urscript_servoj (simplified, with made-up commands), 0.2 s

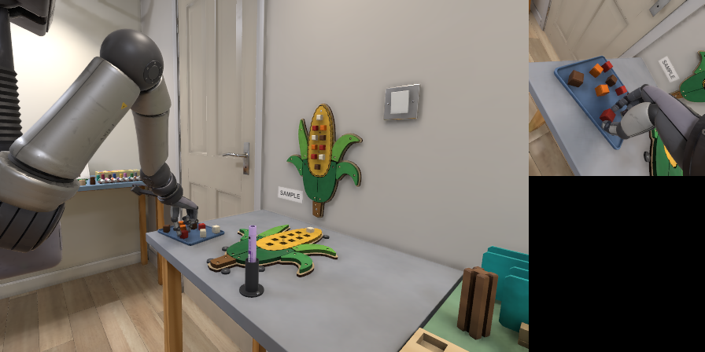R joints 150 12 41 131 -107 -32 103, 407 30 27, 0 0 -100, 95 31 0, 11, tips 12 22 104, 13 56 105, 6 36 62, -8 34 55. Torso joints 607. Base. Camera 99 -676 286, 65 75 -13, 76 -65 2
servoj([2.6196, 0.2130, 0.7099, 2.2837, -1.8626, -0.5638, 1.8022])
rq_move(219)
set_thumb([0.012, 0.022, 0.104])
set_index([0.013, 0.056, 0.105])
set_middle([0.006, 0.036, 0.062])
set_ring([-0.008, 0.034, 0.055])
set_torso([0.607])
set_base([0.000, 0.000, 0.0000])

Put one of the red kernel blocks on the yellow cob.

rq_move(243)
set_thumb([0.012, 0.027, 0.104])
set_index([0.013, 0.050, 0.105])
set_middle([0.006, 0.037, 0.062])
